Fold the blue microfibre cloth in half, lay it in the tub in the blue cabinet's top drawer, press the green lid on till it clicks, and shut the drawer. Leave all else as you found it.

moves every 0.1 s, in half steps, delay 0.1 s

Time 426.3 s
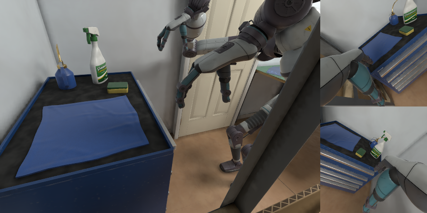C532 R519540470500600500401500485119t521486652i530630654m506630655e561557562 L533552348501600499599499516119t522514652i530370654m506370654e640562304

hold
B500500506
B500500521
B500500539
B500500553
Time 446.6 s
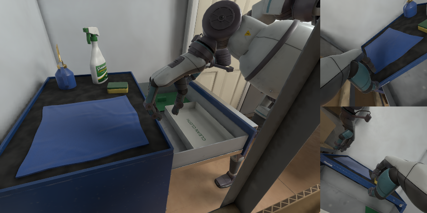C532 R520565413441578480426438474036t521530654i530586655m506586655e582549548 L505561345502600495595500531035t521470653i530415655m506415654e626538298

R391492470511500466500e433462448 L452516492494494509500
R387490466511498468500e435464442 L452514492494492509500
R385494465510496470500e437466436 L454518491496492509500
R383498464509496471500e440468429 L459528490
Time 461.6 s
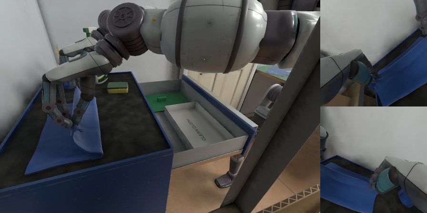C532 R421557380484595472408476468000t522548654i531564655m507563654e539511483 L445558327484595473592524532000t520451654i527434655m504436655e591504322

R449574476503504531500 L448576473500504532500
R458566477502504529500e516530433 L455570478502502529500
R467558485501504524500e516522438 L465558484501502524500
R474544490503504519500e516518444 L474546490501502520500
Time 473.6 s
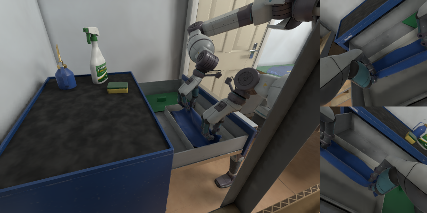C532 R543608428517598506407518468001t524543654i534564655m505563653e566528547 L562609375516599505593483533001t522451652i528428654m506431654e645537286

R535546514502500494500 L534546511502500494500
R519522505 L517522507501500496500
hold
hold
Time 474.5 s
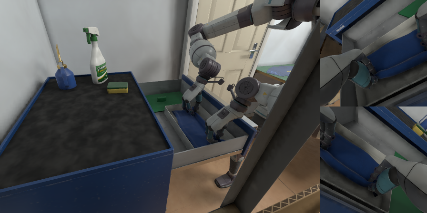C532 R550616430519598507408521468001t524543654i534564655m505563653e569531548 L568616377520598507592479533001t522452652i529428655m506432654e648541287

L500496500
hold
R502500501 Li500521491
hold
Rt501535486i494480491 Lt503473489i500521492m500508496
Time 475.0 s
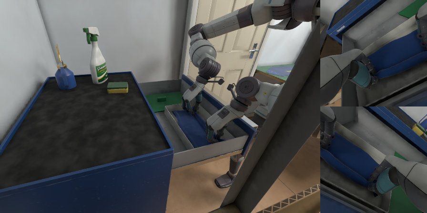C532 R550616430520598507408521468001t524543654i534564655m505563653e569531548 L568616377520598507592479533001t522452652i529428655m507432654e648541287

R500498500t500523492i495490495m501500499 L500498500t502484494i500512495m500502498
Rt498502497i496507499m501513500 Lt500503499i501498499m499492500
R500498500t498489499i497518500m501518501 L500496500t499514501i501489500m500486501
R500498500t499486500i498517499m500517501 Lt499517501i500489500m500486501
R498496499t500485500i497518499m500513501 L500496500t499516501i500490500
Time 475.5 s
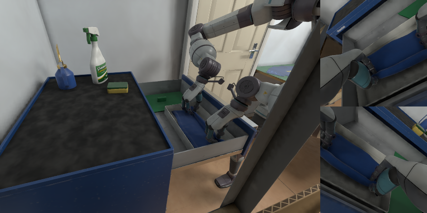C532 R550616430520598507408521468011t521542652i531572654m506575653e569531548 L568615377520598507592479533011t522456652i530425654m506424654e648541287

R498488499t500495500i498507500m500506500 L500494500t500506501i500497500m500497500
R496460494499500504500m500502500e492482503 L498484499499500502500t500500501
R489432489496496505500i501498501e487470506 L496472499499502504500t500498500m500501500
R470412484496486505500m500499500e484458507 L495462496499502504500t500498500
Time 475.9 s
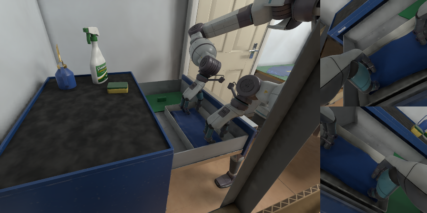C532 R549612430519598507407520468037t521529653i529587654m506586654e568530548 L568614377519598507592479533033t521469654i530416654m506416655e648541286

R455408482497476503500e484450509 L493458495499500504500
R441406485495470502500t500501500e485442511 L483450493
R438420495496468500500 L479454494
R444448512496466500500 L476456490500502500500
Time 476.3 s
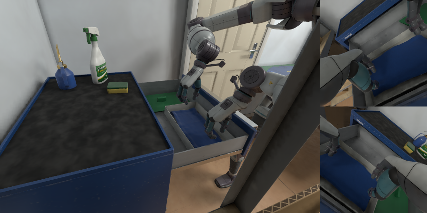C532 R541593426514599506413516454035t522530653i530586655m506585654e565519550 L566604376516599506593483532030t521467653i530416654m506417655e647537285

R456472525496462500500 L474452490
R464490537495462502500 L473452492e483474495
R463496544495462502500 L473454492e480472496
R462502547493462502500 L471454486
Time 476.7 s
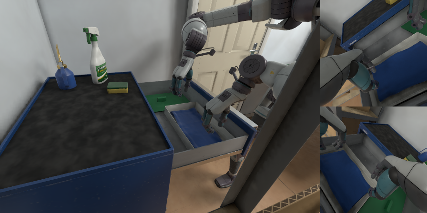C532 R531585431511599507428513432034t522531653i530586655m506585654e567511557 L560595374516598506593483531030t521467653i530416654m506417655e644532284

R462506547494462500500 L474456483
R463506550496462500500 L480456481501504498500
R463506550495462502500 L484458476501508496500
R463504550495462502500 L487460473502512494500
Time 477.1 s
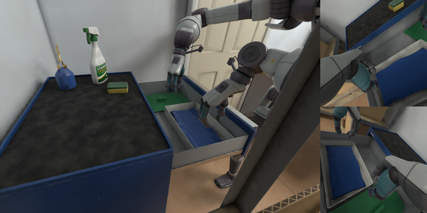C532 R523585441508599507450510414034t522531653i530586655m506585654e572506564 L555585371517598505594482531030t521467653i530416654m506417655e641527283

R464504548496462500500 L489464472501514492500
R464504548496462500500 L490462470501516492500e505462483
R464506548496462500500 L494464467501518492500
R465508546495462502500 L494464465503516493500
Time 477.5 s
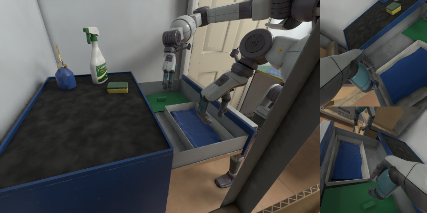C532 R515586451505600505476506403034t522531653i530586655m506585654e575504567 L553577365522597504595477521030t521467653i530416654m506417655e642520280

R466512542495462502500 L496464466503516493500
R470522538497462501500 L495464468501516492500
R475536531497462501500e483516478 L495468468501514492500
R482564523497464501500e481526473 L494472472503512493500
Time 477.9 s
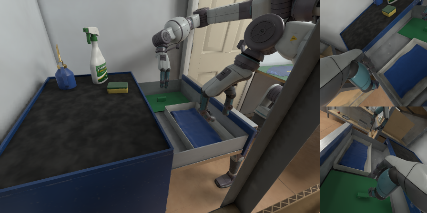C532 R508589460502600502504502400034t522531653i530586655m506585654e574506566 L552570358528596502595472509030t521467653i530416654m506417655e644514276

R490582513497466503500e479536466 L496476477502512494500
R498584506499472502500 L497480481500510496500
R500562500499480502500 L496480483500508496500
R500534500499488502500 L499490491
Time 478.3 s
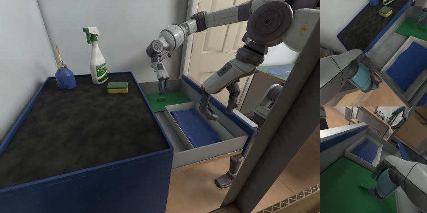C532 R506604463501600500528500404034t522531653i530586655m506585654e570513559 L551564353533595500595467500030t521467653i530416654m506417655e645510275

L501498496
hold
hold
hold
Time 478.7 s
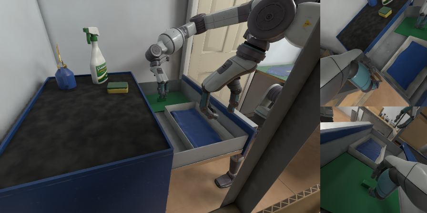C532 R506608464500600499534500406034t522531653i530586655m506585654e569515558 L551563351534594499594466498030t521467653i530416654m506417655e645509275

R500504500t500499501i500499500
R502518501t500502501i500496500m500497501
R504532501501502498500t500504500i500495500m500496500
R505536504t500506500i500494500m500495500
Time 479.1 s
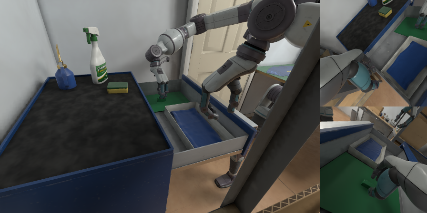C532 R506610464500600500533500406034t521530654i530584655m506585654e569516557 L551563351534594499594466498030t521467653i530416654m506417655e645509275

R503530503t500504499i500498499m500499499
R501516503t501512497i499493498m500496499
Rt500502500i500499500m500498500
Rt500504499i500497500
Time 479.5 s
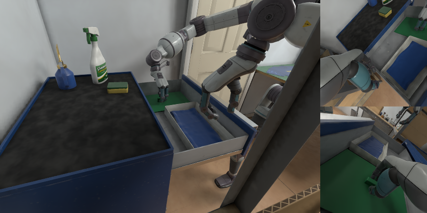C532 R507616464501600500533500405021t522538653i530578654m506581654e569519556 L551563351534594499594466499030t521467653i530416654m506417655e645509275

Rt500509497i500494498m500498499
Rt499498501i500500501m500499501
Rt499495502i500503501m500496501
hold
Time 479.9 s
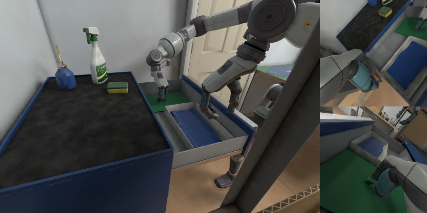C532 R507616464501600500533500405014t522542652i530576654m506578654e570518556 L551563351534594499594466499030t521467653i530416654m506417655e645509275

Rm500495500
Rt501506499i500496499m500498499
Rt502518495i500488497m500495498
Rt503529490i499482494m500492496
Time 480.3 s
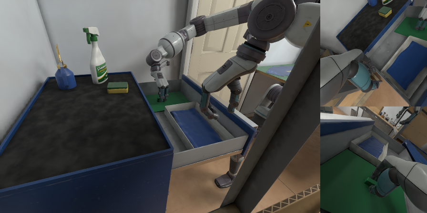C532 R507616464501600500533500405017t521538653i530577654m506574655e570518556 L551563351534594499594466499030t521467653i530416654m506417655e645509275

Rt503529489i499483494m501490495
Ri499482493m501489495
R500492500
R498480499503500499500
